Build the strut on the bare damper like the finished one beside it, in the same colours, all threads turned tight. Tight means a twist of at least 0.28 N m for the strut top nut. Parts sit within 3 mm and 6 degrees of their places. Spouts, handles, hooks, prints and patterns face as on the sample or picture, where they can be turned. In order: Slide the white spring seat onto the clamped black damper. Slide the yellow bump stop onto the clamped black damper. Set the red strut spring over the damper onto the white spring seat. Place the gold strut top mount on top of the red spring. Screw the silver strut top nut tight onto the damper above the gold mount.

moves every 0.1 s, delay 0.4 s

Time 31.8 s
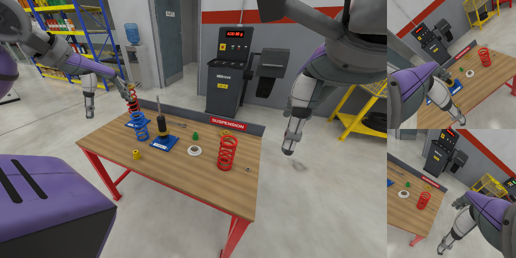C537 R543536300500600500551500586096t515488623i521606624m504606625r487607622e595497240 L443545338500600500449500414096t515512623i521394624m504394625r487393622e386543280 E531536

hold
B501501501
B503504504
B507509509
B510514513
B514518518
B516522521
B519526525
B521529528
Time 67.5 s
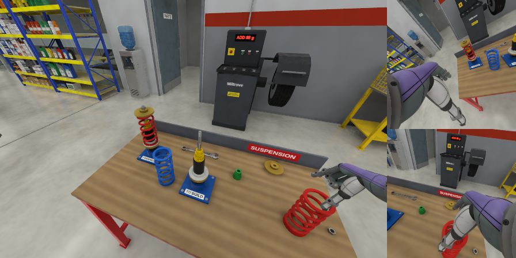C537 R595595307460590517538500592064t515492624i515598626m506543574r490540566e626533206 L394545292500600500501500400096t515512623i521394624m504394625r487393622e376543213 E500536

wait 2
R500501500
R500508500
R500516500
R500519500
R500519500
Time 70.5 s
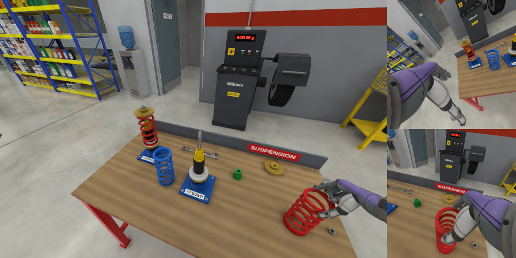C537 R597608306460590516538500592045t514507625i516591627m506543570r490541562e626534210 L394545292500600500501500400096t515512623i521394624m504394625r487393622e376543213 E500536

R500496500
R499490500
R498482501501499500500t505541491m500501498r500501498
R497474502501497500500e498499493
R494467503500495500500
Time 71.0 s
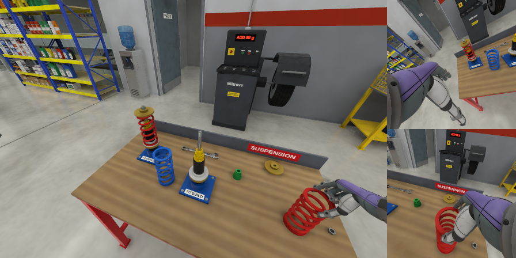C537 R597608306460590516538500592045t514508625i515591627m506543566r490541558e626534209 L394545292500600500501500400096t515512623i521394624m504394625r487393622e376543213 E500536

R490461505500494500500
R485458507500494500500
R480457509500493500500
R477456511500493500500
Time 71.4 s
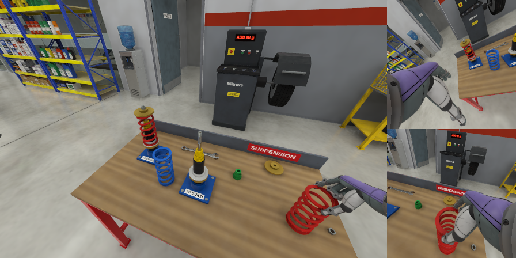C537 R596601306459590515536500593045t513507625i515591627m506544564r490542556e626533207 L394545292500600500501500400096t515512623i521394624m504394625r487393622e376543213 E500536

R474456512501493500500
R471457513501493500500
R469458514500493501500
R468459515500493501500t507542491m500501499r500501500
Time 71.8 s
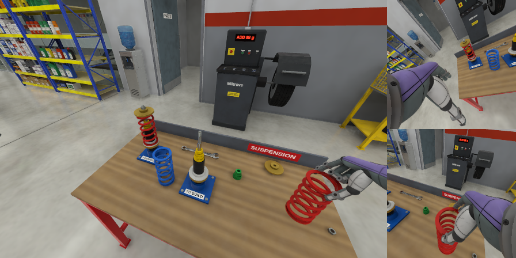C537 R589584309458590511527501596045t514507625i515591627m506544563r490542556e626532210 L394545292500600500501500400096t515512623i521394624m504394625r487393622e376543213 E500536

R468461516500494500500
R467463516500494500500
R466464516501494500500
R464464516501494500500e492492546
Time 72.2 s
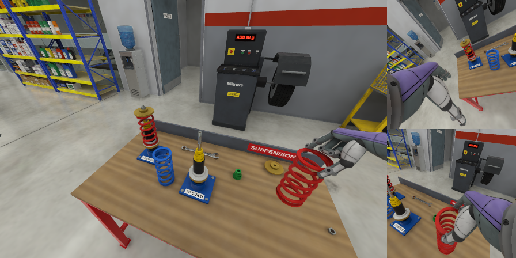C537 R577566315457590507517500599045t514507625i515591627m506544563r490542556e628532222 L394545292500600500501500400096t515512623i521394624m504394625r487393622e376543213 E500536

R464466517500494500500e489488544 Le500498499
R463467517500493500500
R462468517500493500500
R462469517501494501500t503542491
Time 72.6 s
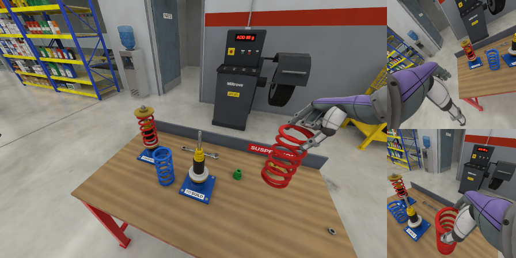C537 R562551321457590503507500600046t516507625i515591627m506545562r490543556e625531241 L394545292500600500501500400096t515512623i521394624m504394625r487393622e376543213 E500536

R461471518501494501500
R459471518500493500500e472482538
R459473519500493500500e470481535
R459476519501493500500e468484533
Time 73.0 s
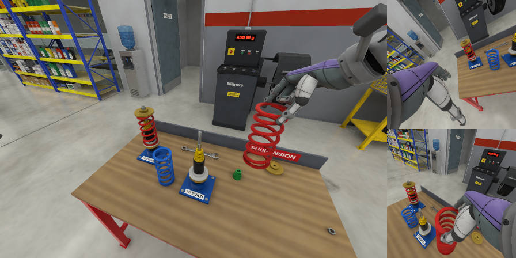C537 R546538328457590498498501600046t516507625i515591627m506545562r490543556e618526260 L394545292500600500501500400096t515512623i521394624m504394625r487393622e376543213 E500536

R461481518501493500500e468487529
R463483516501492501500e469489525
R467490515500492500500e471492521
R472494513500493500500e476495516
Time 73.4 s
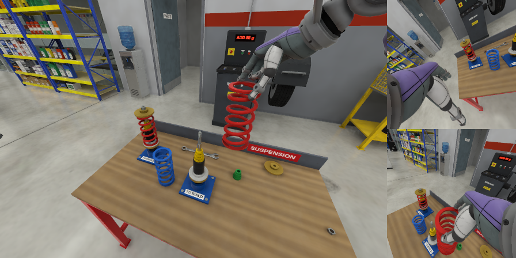C537 R528527336457590494487501599046t515507625i515591627m506545562r490543556e604518276 L394545292500600500501500400096t515512623i521394624m504394625r487393622e376543213 E500536

R478498510501495501500
R484502507501496501500
R490505504500497500500
R495503502
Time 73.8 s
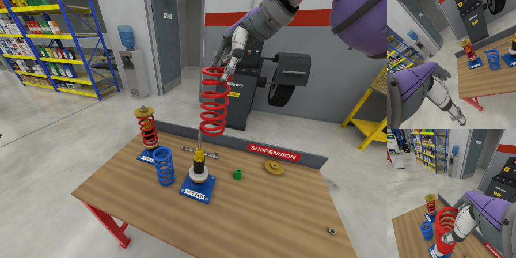C537 R513522343458590489475501597046t515507625i515591627m506545562r490543556e591515286 L394545292500600500501500400096t515512623i521394624m504394625r487393622e376543213 E500536

hold
hold
R500498499
hold
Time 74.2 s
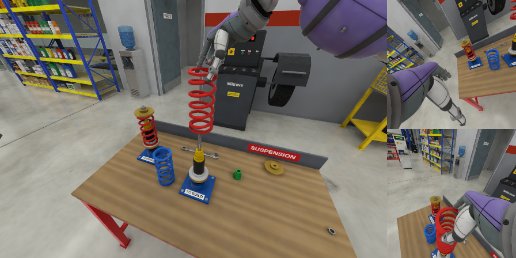C537 R506524346459590486470501595046t515507625i515591627m506545562r490543556e587516289 L394545292500600500501500400096t515512623i521394624m504394625r487393622e376543213 E500536

hold
hold
hold
hold
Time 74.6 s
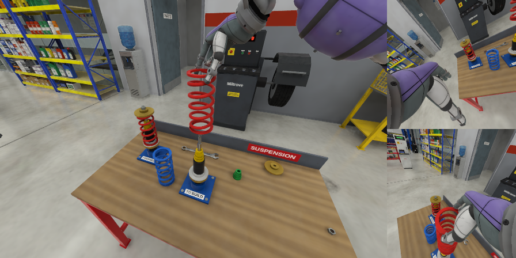C537 R506524346459590487470500595046t515507625i515591627m506545562r490543556e587516289 L394545292500600500501500400096t515512623i521394624m504394625r487393622e376543213 E500536

R501497499
hold
hold
R501498499
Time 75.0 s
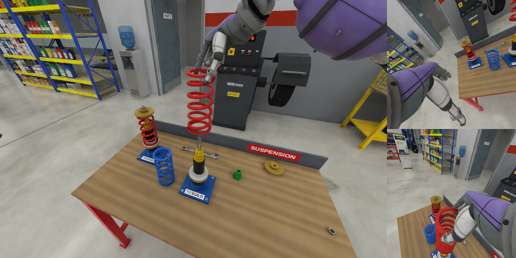C537 R506525346459590487470500595046t515507625i515591627m506545562r490543556e587516289 L394545292500600500501500400096t515512623i521394624m504394625r487393622e376543213 E500536

hold
R500499499
R499503498501499500500
R499510496
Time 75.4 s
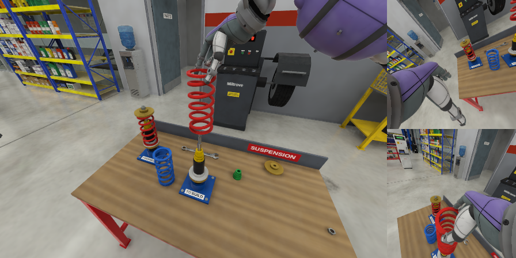C537 R506524346459590487470500595046t515507625i515591627m506545562r490543556e588516289 L394545292500600500501500400096t515512623i521394624m504394625r487393622e376543213 E500536

R499516497501500501500
R500519499
R500524499
R500529499
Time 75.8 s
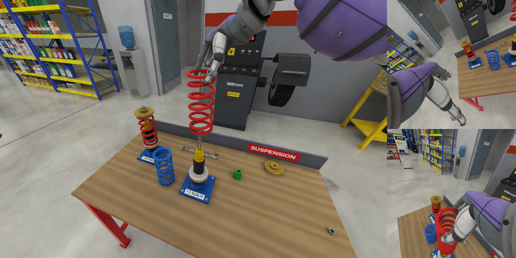C537 R506526345459590487469500595046t515507625i515591627m506545562r490543556e589517288 L394545292500600500501500400096t515512623i521394624m504394625r487393622e376543213 E500536

R500534500
R501537500
R501536500e507515497
R500535499e506514497
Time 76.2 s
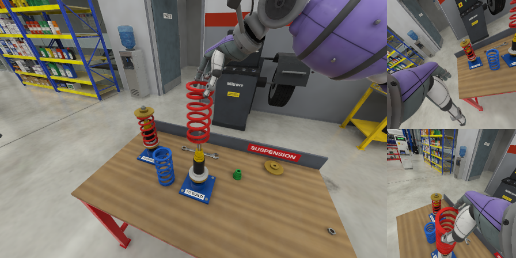C537 R506536345458590488470499595046t515507625i515591627m506545562r490543556e592523288 L394545292500600500501500400096t515512623i521394624m504394625r487393622e376543213 E500536

R500530499e504513498
R500526499e503512498
R500526500
R501528500
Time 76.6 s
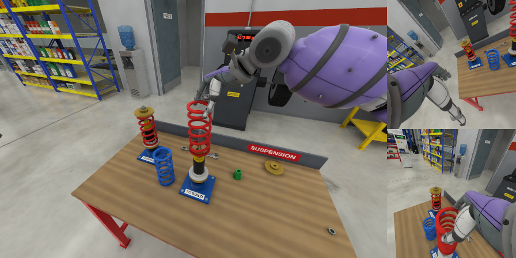C537 R506552345458590488470499595046t515507625i515591627m506545562r490543556e595531287 L394545292500600500501500400096t515512623i521394624m504394625r487393622e376543213 E500536

R501528500
R500527499
R500521499
R501517500t506542491
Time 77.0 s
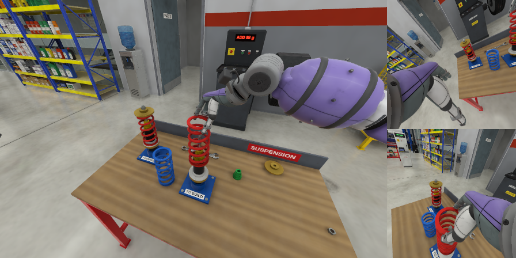C537 R505565345458590488470499595046t515507625i515591627m506545562r490543556e596537286 L394545292500600500501500400096t515512623i521394624m504394625r487393622e376543213 E500536

R501510500
R501507500
R501506500
R501505500
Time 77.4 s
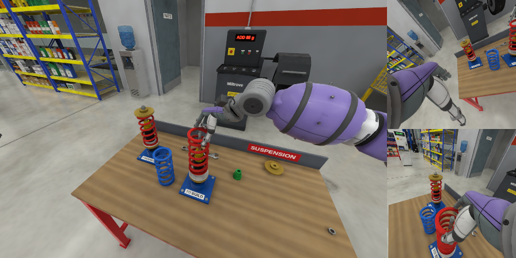C537 R505577344458590487470499595046t515507625i515591627m506545562r490543556e596542285 L394545292500600500501500400096t515512623i521394624m504394625r487393622e376543213 E500536

R502504500500500501500
R503504500
R502502500500500501500
hold
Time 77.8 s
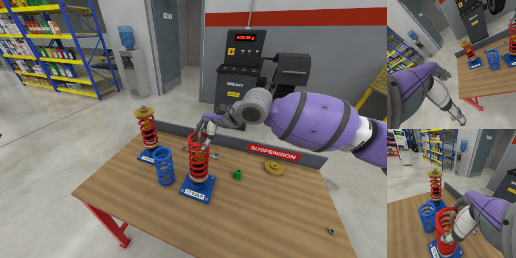C537 R506581345458590488470499595046t516507625i515591627m506545562r490543556e596544285 L394545292500600500501500400096t515512623i521394624m504394625r487393622e376543213 E500536

hold
hold
Rt503542491i503460495
hold
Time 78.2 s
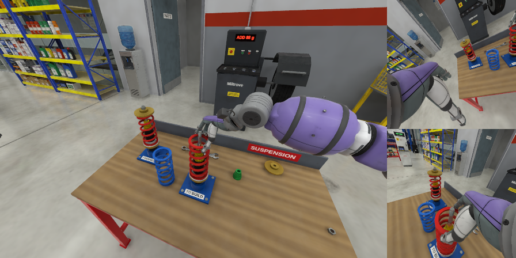C537 R506583345457589488470498595046t517507625i515591627m506545562r490543556e597545284 L394545292500600500501500400096t515512623i521394624m504394625r487393622e376543213 E500536

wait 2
R500501500t501522498i501480500
R500500500t500499500i500500501
Ri500501500
Rt500498500i500500501
Rt500499500i500499500
Rt500499500i500501500
Rt499489499i500506498m500499504r500498504
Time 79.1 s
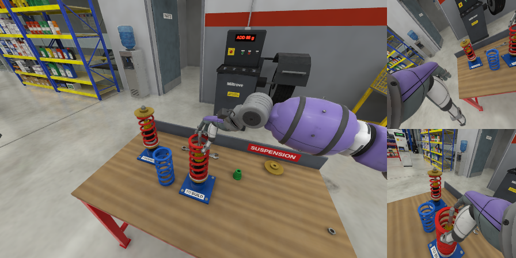C537 R506583345457589488470498595050t517505625i515594627m506545562r490543556e597545284 L394545292500600500501500400096t515512623i521394624m504394625r487393622e376543213 E500536

Rt499485498i500510497m500498507r500499505
Ri501512496m500499508r500499505
Rt499495500i500512496m500499507r500499506
R501495500499500500500t499512501i500502499m500500506r500498506
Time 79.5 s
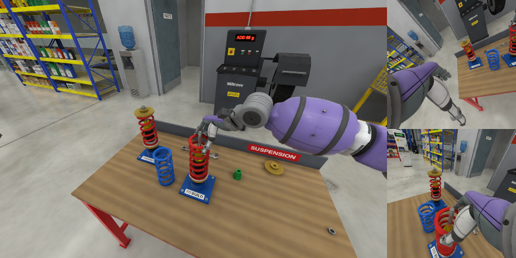C537 R506582345457589488470498595054t517501624i515596627m506545563r490543556e597545284 L394545292500600500501500400096t515512623i521394624m504394625r487393622e376543213 E500536

R503488501t500518502
R505480502499500500500t500514501i500499501
R506474502t500511500
R507470503t500507500i500483503m500500499r500500499
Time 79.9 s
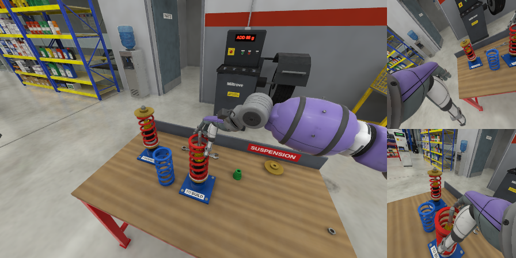C537 R507582345457589487470499595069t515491624i515607623m506543573r490541564e597544284 L394545292500600500501500400096t515512623i521394624m504394625r487393622e376543213 E500536

R509470503t500501500i500498501m500500499r500501500e503483499
R511474503500502499500t500501500i500498500
R515481503500505499500t500501500i500500498r500500501
R522490505500509499500i500493499m500500501
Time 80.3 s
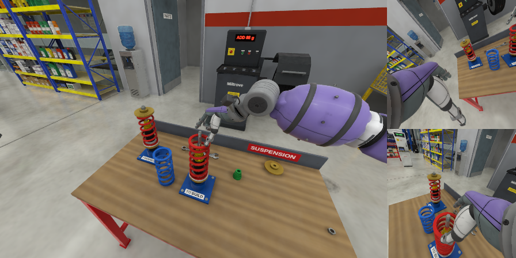C537 R509572346457589486470500595048t515509625i515601625m506543575r490540566e598540284 L394545292500600500501500400096t515512623i521394624m504394625r487393622e376543213 E500536

R532499507501513498500
R541507509501515497500i500493499
R545513510500515498500t500511499i500491500m500500499r500500499
R546519511500514498500t501528495i501474498m500500497r500500497
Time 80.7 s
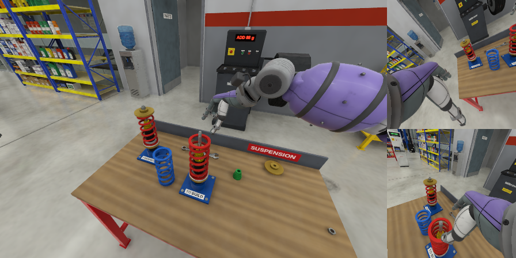C537 R516564347457590489477500597043t515510625i515592626m506543574r490540566e601535282 L394545292500600500501500400096t515512623i521394624m504394625r487393622e376543213 E500536

R545523511500513498500t500498500i500498500m499500500r500500499
R544525510500513497500m500500501r500500501
R543526509500512497500
R542528509500512498500r500500501e510505486
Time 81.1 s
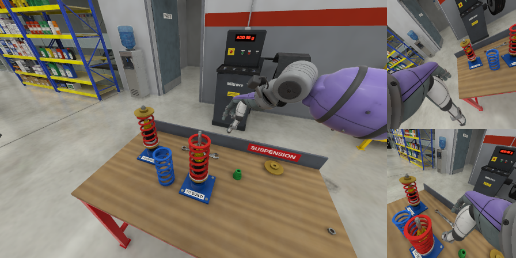C537 R534569352459591499498500600026t515520624i515579625m506543573r490540565e608536275 L394545292500600500501500400096t515512623i521394624m504394625r487393622e376543213 E500536

R541530510499511498500e508505488
R541531510499511498500e505506492
R540532510500511498500
R539533509500511498500
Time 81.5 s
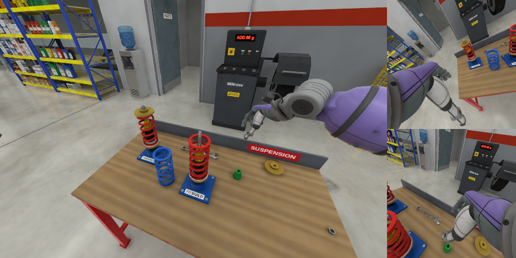C537 R553580357462592507516500599037t515511625i515583625m506543574r490540566e613539269 L394545292500600500501500400096t515512623i521394624m504394625r487393622e376543213 E500536

R539534509500511498500
R538534509500511498500
R537536509499511498500
R535537508499511499500
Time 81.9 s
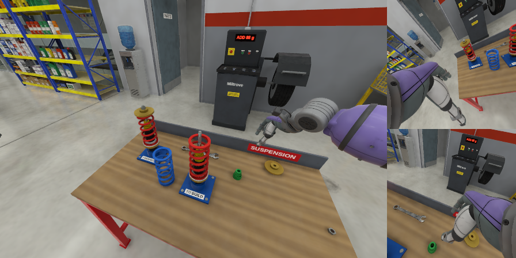C537 R570593361466593511532500595038t515510625i515583625m506543574r490540566e614543266 L394545292500600500501500400096t515512623i521394624m504394625r487393622e376543213 E500536

R533537508500510499500
R533538508500511498500
R533540508499512498500
R528537507499511498500
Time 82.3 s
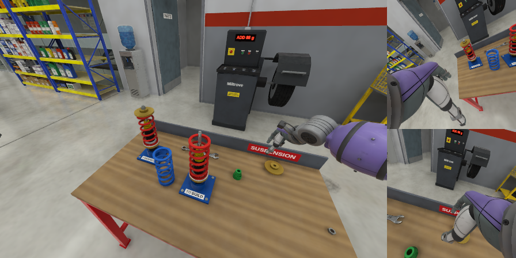C537 R586609365470594515547501588038t515510625i515583625m506543574r490540566e613548266 L394545292500600500501500400096t515512623i521394624m504394625r487393622e376543213 E500536

R524533506499510498500
R517526505500508498500
R512519503500506499500
R507511502500504499500
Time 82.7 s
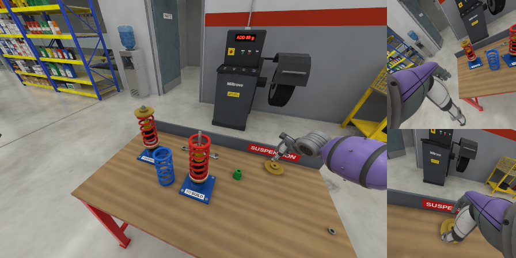C537 R600625369475595518560501580038t515510625i515583625m506543574r490540566e609555270 L394545292500600500501500400096t515512623i521394624m504394625r487393622e376543213 E500536

R503504501
hold
hold
hold
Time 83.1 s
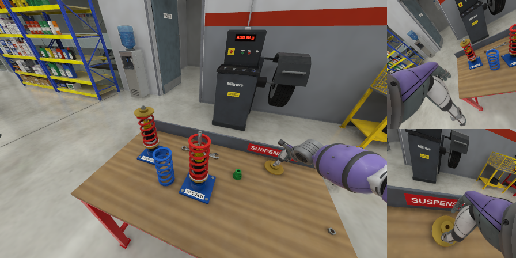C537 R606634370478595520568500574038t515510625i515583625m506543574r490540566e604559273 L394545292500600500501500400096t515512623i521394624m504394625r487393622e376543213 E500536

hold
R499506500t500503500i500498500
R499512500t500509499i500492499m500500498r500500498
R499516500t500503500i500497500m499500500r500500499
R501516500t500499500i500501500m500500501r500500501
R500514500m500500501r500500501
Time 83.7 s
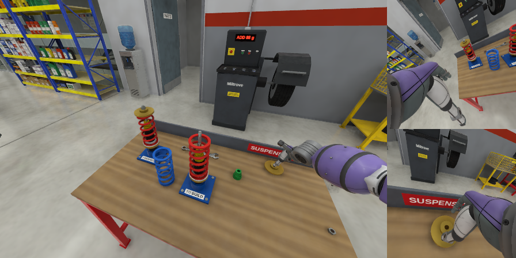C537 R606634370478596520568500574038t515510625i515583625m506543574r490540566e604560273 L394545292500600500501500400096t515512623i521394624m504394625r487393622e376543213 E500536

R500510500i500502500
R500506500
hold
hold
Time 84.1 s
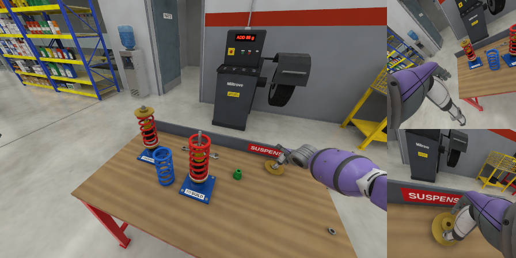C537 R606641370478596520568500574033t515514624i515581625m506543574r490540566e601563274 L394545292500600500501500400096t515512623i521394624m504394625r487393622e376543213 E500536

hold
hold
Rt500505500i500495500
hold
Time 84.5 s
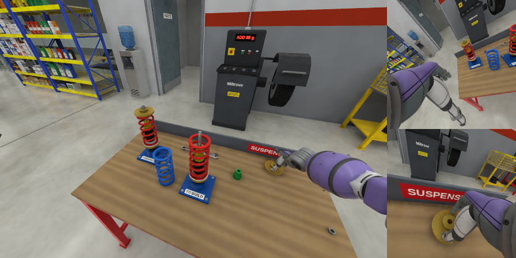C537 R606643370478596520568500574035t515512625i515582625m506543574r490540566e600564275 L394545292500600500501500400096t515512623i521394624m504394625r487393622e376543213 E500536

Rt500505500i500495500
Rt500504500i500495500
Rt500504500i500495500
Rt500504500i500495500
Rt500504500i500496500
Rt500504500i500495500
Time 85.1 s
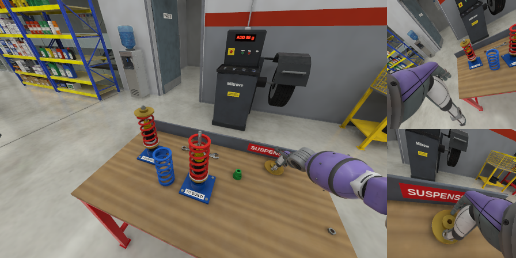C537 R606643370478596520568500574027t515517625i515576625m506543574r490540566e600564275 L394545292500600500501500400096t515512623i521394624m504394625r487393622e376543213 E500536

Rt500501500i500499500
Rt500509498i501492498m500500499r500500499
Rt501517496i502484496m500500497r500500497
Rt501522494i502479494
R500496500m500500497r500500497
R499488500500499500500t502521494i503479494m500500497r500500497
R497477500500498500500t502520495m500500497
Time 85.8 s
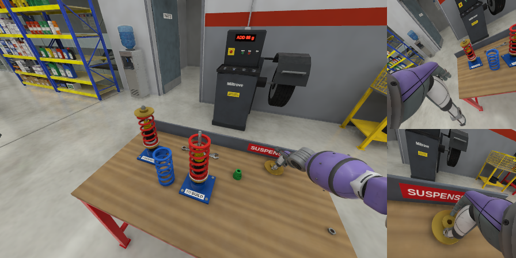C537 R606643370478596520568500574020t515522624i515571625m506543574r490540566e600564275 L394545292500600500501500400096t515512623i521394624m504394625r487393622e376543213 E500536

R493468499500496500500t501513497i502487497m500500497r500500497
R488460497500494500500t500510498i501489498m500500497r500501497
R481456495499492501500t500510498i501490498m500500497e518475489
R476456494499492501500t500507498i500493498m500500497r500501497e515476491
